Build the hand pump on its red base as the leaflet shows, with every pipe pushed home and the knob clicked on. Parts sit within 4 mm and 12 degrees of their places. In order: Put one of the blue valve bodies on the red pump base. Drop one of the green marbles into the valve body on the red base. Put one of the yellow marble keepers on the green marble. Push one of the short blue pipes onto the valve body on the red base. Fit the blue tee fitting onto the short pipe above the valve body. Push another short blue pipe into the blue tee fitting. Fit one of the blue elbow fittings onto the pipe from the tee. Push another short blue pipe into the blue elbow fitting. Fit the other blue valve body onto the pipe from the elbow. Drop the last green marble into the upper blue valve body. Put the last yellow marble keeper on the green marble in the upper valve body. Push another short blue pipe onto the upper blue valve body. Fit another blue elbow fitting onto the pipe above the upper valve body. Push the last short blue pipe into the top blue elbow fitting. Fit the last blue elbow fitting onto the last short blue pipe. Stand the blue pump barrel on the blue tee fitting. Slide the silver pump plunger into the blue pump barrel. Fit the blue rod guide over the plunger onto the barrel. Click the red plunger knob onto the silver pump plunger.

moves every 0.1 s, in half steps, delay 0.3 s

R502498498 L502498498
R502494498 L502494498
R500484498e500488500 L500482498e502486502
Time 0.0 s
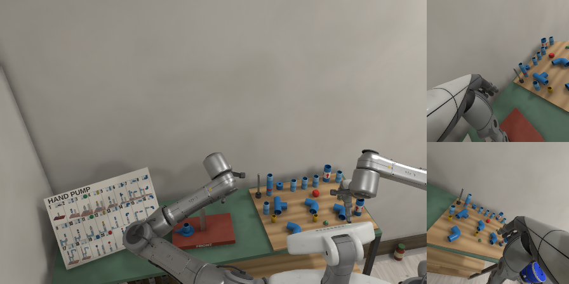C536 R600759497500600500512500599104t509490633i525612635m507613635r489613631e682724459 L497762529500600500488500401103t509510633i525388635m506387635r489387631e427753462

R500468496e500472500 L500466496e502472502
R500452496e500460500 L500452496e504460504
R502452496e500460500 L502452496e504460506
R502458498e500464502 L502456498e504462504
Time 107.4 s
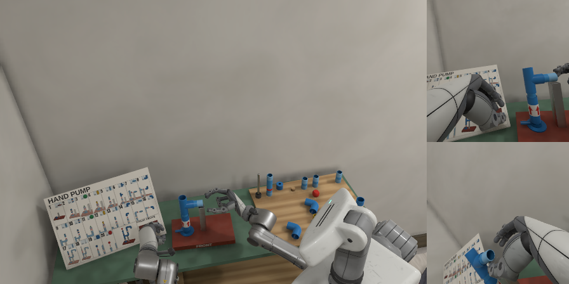C536 R481783534401510493490471595047t513519634i526582635m507583635r489543571e597804456 L432793504524572565545551426012t516463634i526436635m506435635r489456571e445785368

R558492514517496452500
R556494512515492452500
R554494513515490450500
R550496513515488450500
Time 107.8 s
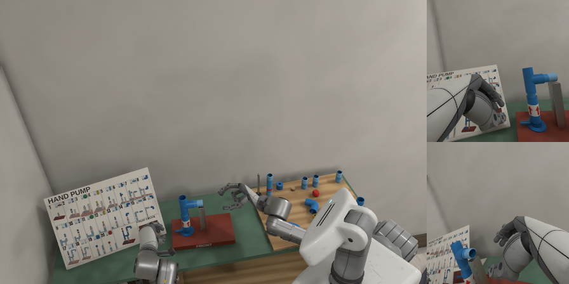C536 R497784538411546498479464591048t513519634i526583635m507583635r489543571e622791475 L432793504524572565545551426012t516463634i526436635m506435635r489456571e446785368

R548494513515484452500
R548496513513480452500
R548496513511478452500
R546496511509478454500
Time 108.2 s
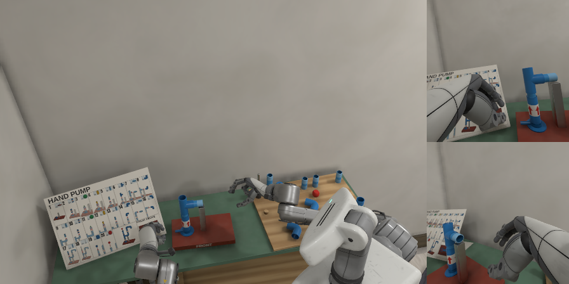C536 R508785541433574500460464584048t513518634i526583635m507583635r489543571e636769492 L432793504524572565545551426012t516463634i526436635m506435635r489456571e446785368

R544496513509476456500e509374546
R544498513507472456500e497382540
R544498513507468458500
R544498513505466460500
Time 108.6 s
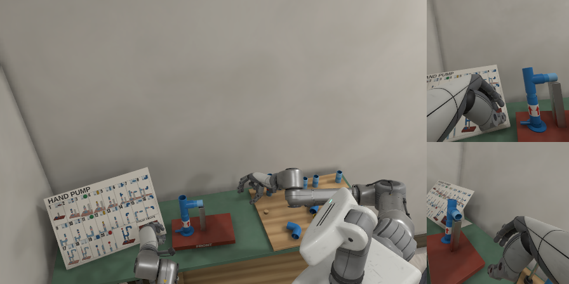C536 R519786544460592499438474574048t513518634i526583635m507583635r489543571e641743503 L432793504524573565545551426012t516463634i526436635m506435635r489456571e446785368

R546498513503466462500
R546500513501464464500
R544504511501460466500
R546504513499458470500
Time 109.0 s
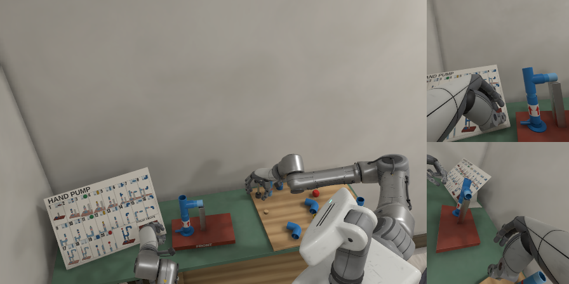C536 R530786548489599498418492556048t513518634i526583635m507583635r489543571e640724508 L432793504524573565545551426012t516463634i526436635m506435635r489456571e446785368

R548504513497456472500
R548504513497454476500
R550506513495452478500
R550508513492452482500
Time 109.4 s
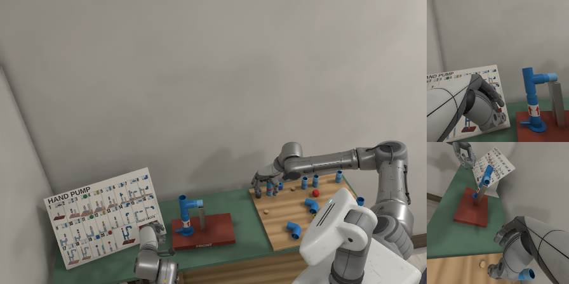C536 R539788550510599499406510534048t513518634i526583635m507583635r489543571e638717509 L432793504524573565545551426012t516463634i526436635m506435635r489456571e446785368

R552508513492452486500
R554510513490450492500
R556510516490450496500
R558512516488450498500
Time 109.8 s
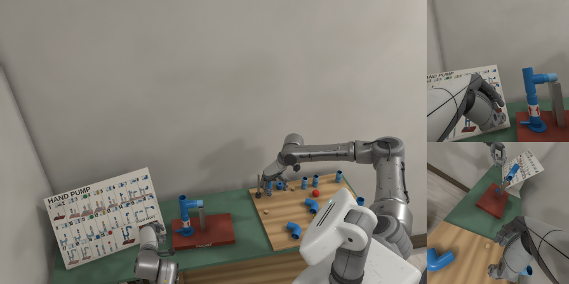C536 R552790554527596502404527495048t513518634i526583635m507583635r489543571e634714510 L432793504524573565545551426012t516463634i526436635m506435635r489456571e446785368

R560516516488452500500
R562518516488452506500
R564520518488452510500
R566526518490452512500e478528505
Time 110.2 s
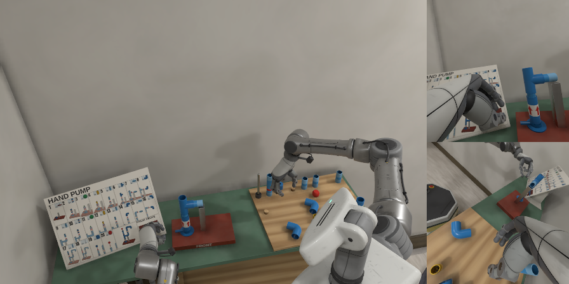C536 R564792558527596505413527459048t513518634i526583635m507583635r489543571e633717511 L432793504524573565545551426012t516463634i526436635m506435635r489456571e446785368

R567532520490454516500e470530507
R565540520490456518500
R558550516489458520500
R544556509492466518500
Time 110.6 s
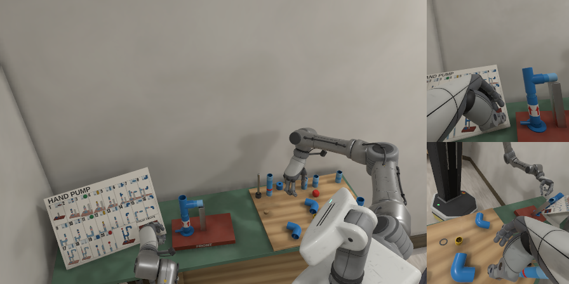C536 R575796562518598505428517433048t513518634i526583635m507583635r489543571e631721511 L432793504524573565545551426012t516463634i526436635m506435635r489456571e446786368

R524550503496478510500
R510538496498488504500
R504520494
R502506496502498500500
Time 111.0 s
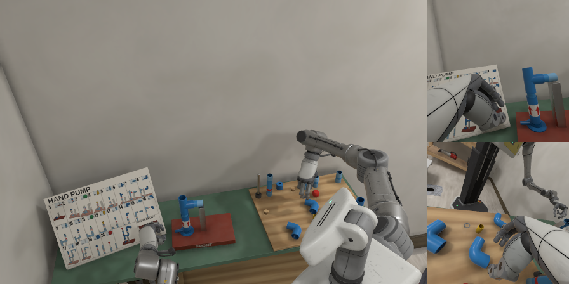C536 R586806566502600501449502414048t513518634i526583635m507583635r489543571e624729512 L432793504524573564545551426012t516463634i526436635m506435635r489456571e446786367

hold
hold
hold
hold
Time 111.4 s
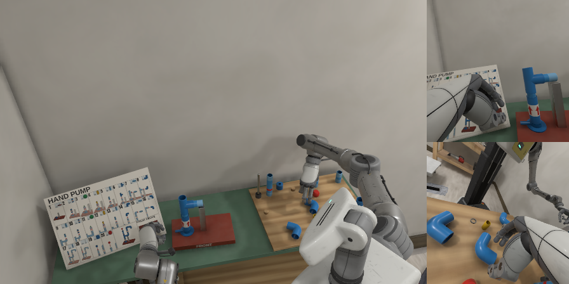C536 R588811566499600500455500411048t513518634i526583635m507583635r489543571e620733512 L432793504524573565545551426012t516463634i526436635m506435635r489456571e446786367

hold
R496496494
hold
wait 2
R496506494
